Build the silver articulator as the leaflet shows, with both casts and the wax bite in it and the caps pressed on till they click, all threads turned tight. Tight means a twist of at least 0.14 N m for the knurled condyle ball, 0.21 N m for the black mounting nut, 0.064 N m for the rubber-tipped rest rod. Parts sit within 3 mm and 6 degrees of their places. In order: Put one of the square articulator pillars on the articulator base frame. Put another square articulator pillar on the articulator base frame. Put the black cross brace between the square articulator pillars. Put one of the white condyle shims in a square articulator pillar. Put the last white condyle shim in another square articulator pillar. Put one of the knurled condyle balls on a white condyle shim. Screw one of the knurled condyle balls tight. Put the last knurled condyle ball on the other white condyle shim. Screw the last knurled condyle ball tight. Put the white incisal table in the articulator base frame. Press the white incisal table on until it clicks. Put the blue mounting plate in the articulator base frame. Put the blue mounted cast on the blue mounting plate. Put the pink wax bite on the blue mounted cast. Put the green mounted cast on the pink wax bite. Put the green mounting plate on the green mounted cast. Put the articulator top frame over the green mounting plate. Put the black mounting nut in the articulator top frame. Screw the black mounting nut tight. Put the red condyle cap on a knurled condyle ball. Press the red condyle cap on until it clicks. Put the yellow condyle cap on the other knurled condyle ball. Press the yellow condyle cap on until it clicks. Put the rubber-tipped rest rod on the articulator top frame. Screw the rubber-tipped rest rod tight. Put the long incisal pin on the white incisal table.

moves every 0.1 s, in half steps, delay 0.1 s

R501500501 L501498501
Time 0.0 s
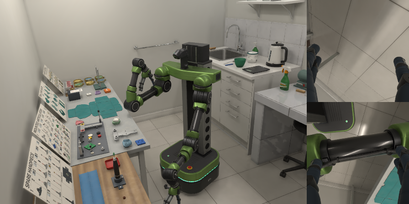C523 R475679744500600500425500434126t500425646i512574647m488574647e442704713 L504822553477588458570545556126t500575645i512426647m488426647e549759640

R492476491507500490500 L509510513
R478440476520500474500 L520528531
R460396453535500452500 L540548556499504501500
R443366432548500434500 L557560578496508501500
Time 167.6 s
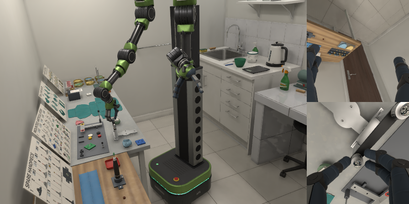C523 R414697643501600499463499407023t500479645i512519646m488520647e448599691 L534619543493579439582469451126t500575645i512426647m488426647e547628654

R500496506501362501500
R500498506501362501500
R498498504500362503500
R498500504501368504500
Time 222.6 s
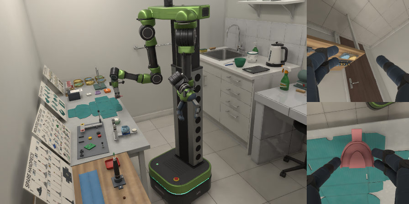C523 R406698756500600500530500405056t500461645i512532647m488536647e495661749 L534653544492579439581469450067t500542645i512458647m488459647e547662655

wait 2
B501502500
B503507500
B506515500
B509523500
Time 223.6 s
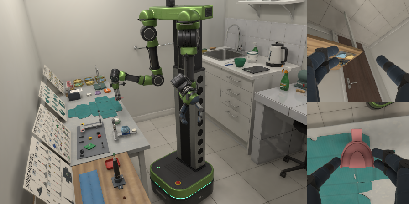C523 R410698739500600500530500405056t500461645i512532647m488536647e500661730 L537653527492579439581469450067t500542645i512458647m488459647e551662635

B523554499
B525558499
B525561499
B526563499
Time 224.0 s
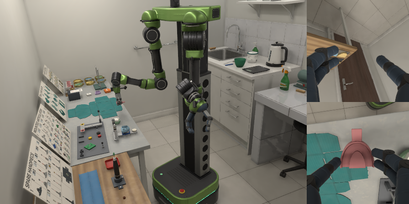C523 R416698713500600500530500405056t500461645i512532647m488536647e505661703 L543653501492579439581469450067t500542645i512458647m488459647e557662608

B527564499
B527565499
B527564499
B526562500
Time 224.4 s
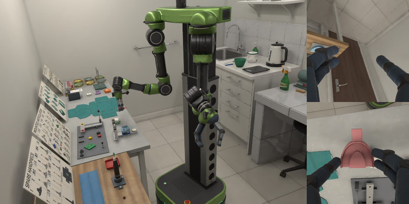C523 R422698684500600500530500405056t500461645i512532647m488536647e512661673 L549653471492579439581469450067t500542645i512458647m488459647e563662578

B525560500
B523556499
B522551499
B519546500
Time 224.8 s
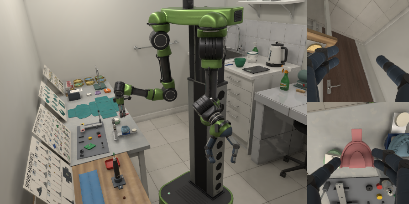C523 R428698657500600500530500404056t500461645i512532647m488536647e518661647 L554653443492579439581469449067t500542645i512458647m488459647e569662552

R500502506499500499500 B517540500
B514534499
B511527499
B508519500
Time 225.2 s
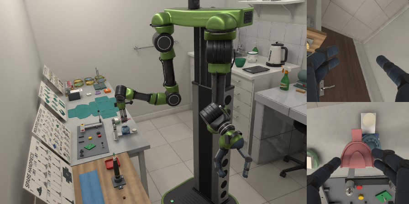C523 R432698639500600500529500404056t500461645i512532647m488536647e521661631 L558653426492579439580469449067t500542645i512458647m488459647e572662536

B505511500
hold
hold
hold
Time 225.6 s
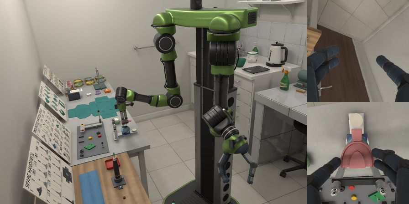C523 R433698635500600500529500404056t500461645i512532647m488536647e522661628 L558653421492579439580469449067t500542645i512458647m488459647e573662533

hold
hold
R503522494
R502542493497500500500
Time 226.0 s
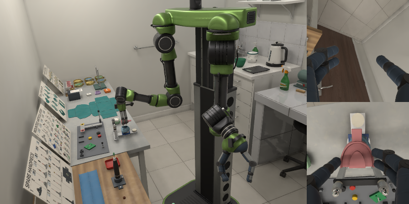C523 R433699635500600500529499404056t500461645i512532647m488536647e522661628 L558653422492579439580469449067t500542645i512458647m488459647e573662533

R502542496
R503524500
hold
hold
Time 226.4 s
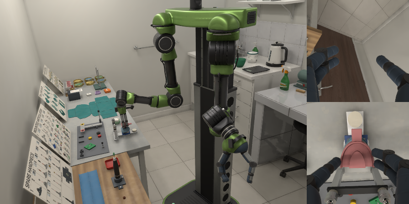C523 R433704634501600498529498404056t500461645i512532647m488536647e523661628 L558653422492579439580469449067t500542645i512458647m488459647e573662533

hold
hold
hold
hold
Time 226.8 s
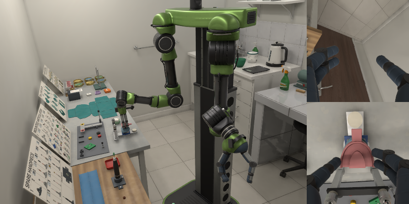C523 R433705634501600498529498404056t500461645i512532647m488536647e523661628 L558653422492579439580469449067t500542645i512458647m488459647e573662533

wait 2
R501500501
R501504501503498500500
R500510503504498499500
R500512503
R500512503
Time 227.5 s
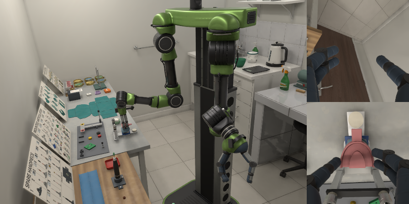C523 R433706635501600500530500405056t500461645i512532647m488536647e522661628 L558653422492579439580469449067t500542645i512458647m488459647e573662533

R501514501
R503512500
hold
hold
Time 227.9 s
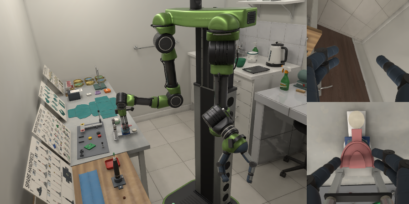C523 R433708634501600500530500405056t500461645i512532647m488536647e523661628 L558653422492579439580469449067t500542645i512458647m488459647e573662533

hold
R501500501t500505500i500497500
R501498501t500502500i500499500m500499500
Rt500499500i500501500m500501500
R501494501t500498500i500502500m500502500
R501484501t500497500i500504500m500504500
R501474501t500497500
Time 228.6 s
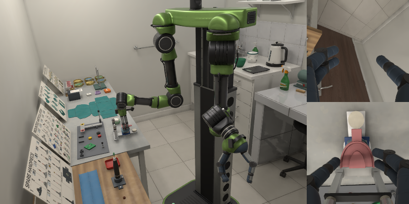C523 R433707635501600500530500405060t500459646i512534647m488538647e523661628 L558653422492579439580469449067t500542645i512458647m488459647e573662533

R501478501t500498500i500505500
Rt500501500i500505500
hold
hold
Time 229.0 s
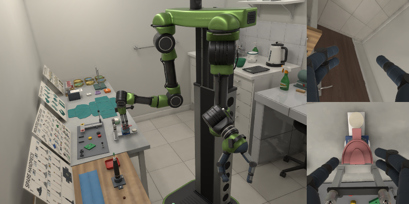C523 R433704635501600500530500405064t500458646i512539647m488540647e522661628 L558653422492579439580469449067t500542645i512458647m488459647e573662533

hold
R497476511500504500500t500505500i500495500m500495500
R490454525500508500500
R477438551500514503500t500505500m500495500
R464440579499518501500i500498500m500498500
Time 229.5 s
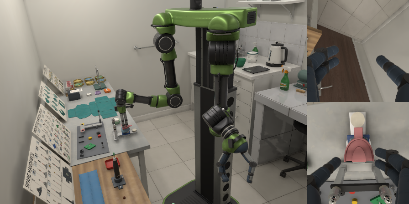C523 R432700637501600500528500404057t500462646i512536647m488536647e519662627 L558653422492579439580469449067t500542645i512458647m488459647e573662533

R451454607500522500500t500506499i500496499m500496499
R442472626500524500500t500502500i500498500m500498500
R439494637503526500500i500499500m500499500
R439514640501526501500t500498500i500501500
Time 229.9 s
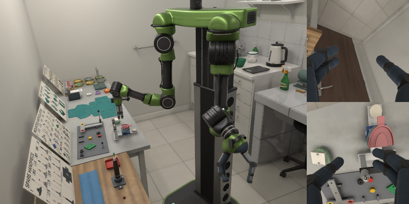C523 R423693654501600499515499401050t500466645i512533646m488533646e506662628 L558653422492579439580469449067t500542645i512458647m488459647e573662533

R443540628501524501500t500499500
R451560610501522501500
R467572576503518500500
R481570547503512500500
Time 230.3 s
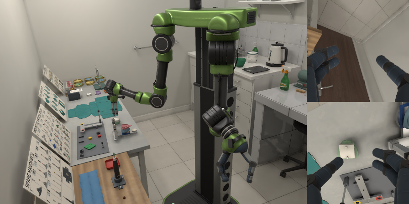C523 R414700675501600499501499400052t500465645i512534646m488533646e493660633 L558653422492579439580469449067t500542645i512458647m488459647e573662533

R492550521
R498526507
R501508501501502501500
hold
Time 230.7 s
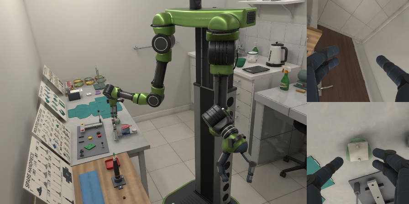C523 R412708679501600500497500400052t500465645i512534646m488533646e492660633 L558653422492579439580469449067t500542645i512458647m488459647e573662533

hold
hold
R503508497500498503500
R504518496
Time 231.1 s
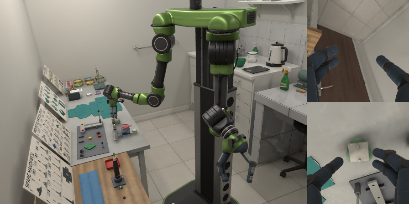C523 R412708679500600500497500400052t500465645i512534646m488533646e493660633 L558653422492579439580469449067t500542645i512458647m488459647e573662533

R504534496
R503544497500498500500
R503540500
R501526501
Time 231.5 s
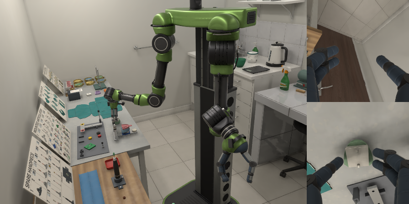C523 R412714678500600500498500400052t500465645i512534646m488533646e494660633 L558653422492579439580469449067t500542645i512458647m488459647e573662533

R501512501
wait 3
Rm500501500
Rt500505500i500495500m500495500
hold
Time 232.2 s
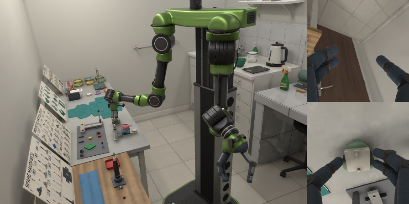C523 R412716679500600500498500400052t500465645i512534646m488534646e494660633 L558653422492579439580469449067t500542645i512458647m488459647e573662533

Rt500505500
Rt500505500i500495500m500495500
Rt500505500i500495500m500499500
Rt500499500i500495500m500500501
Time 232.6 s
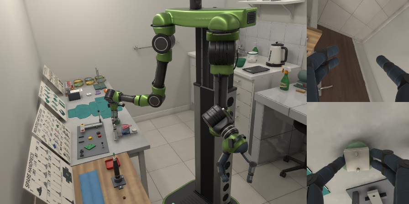C523 R412716678500600500498500400043t500470645i512528646m488531647e494660633 L558653422492579439580469449067t500542645i512458647m488459647e573662533

Rt500499500i500499500m500499500
Rt500507498i500496499m500494499
Rt500514497i500491498m500490498
Rt500519494i500486496m500486496
Ri500487496
hold
Rm500485497
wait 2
R503476497
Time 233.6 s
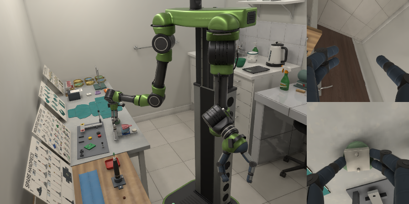C523 R412716679500600500498500400041t500471645i512527646m488532647e494660633 L558653422492579439580469449067t500542645i512458647m488459647e573662533

R507452490500496500500
R517426468500492500500
R531416442500488500500
R545420413500486500500
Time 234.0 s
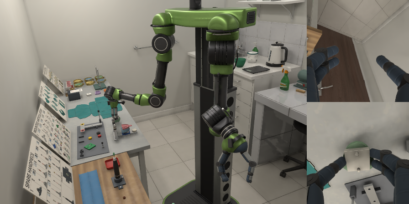C523 R414706674500600500502500400041t500471645i512527647m488532647e497661631 L558653422492579439580469449067t500542645i512458647m488459647e573662533

R556432392500484500500
R563446380500482500500
R566460374500482500500
R566474374499480499500
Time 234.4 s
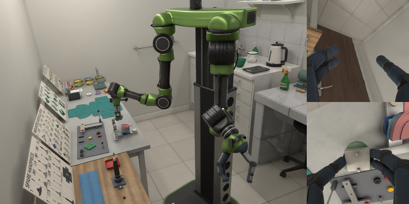C523 R424696655499600501512501401041t500472645i512527647m488532647e510662627 L558653422492579439580469449067t500542645i512458647m488459647e573662533

R563486380499480499500
R552504403497482500500
R537516431497486500500
R522518461
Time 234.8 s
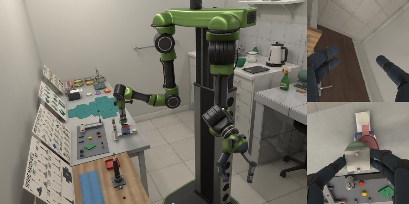C523 R433696637499600501522501403041t500472645i512527647m488532647e521661628 L558653422492579439580469449067t500542645i512458647m488459647e573662533

hold
hold
hold
R503500500
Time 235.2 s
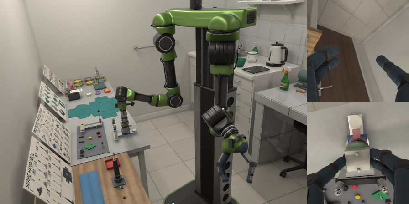C523 R434697635500600500524500403041t500472645i512527647m488532647e522661628 L558653422492579439580469449067t500542645i512458647m488459647e573662533

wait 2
R501502501497498500500
R503506503
R503508503
R503510503500498500500
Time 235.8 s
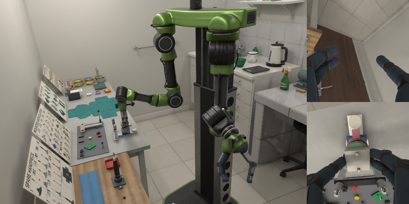C523 R434698635500600499525499403041t500472645i512527647m488532647e522661628 L558653422492579439580469449067t500542645i512458647m488459647e573662533

R501510501
R501510501
hold
R503502500
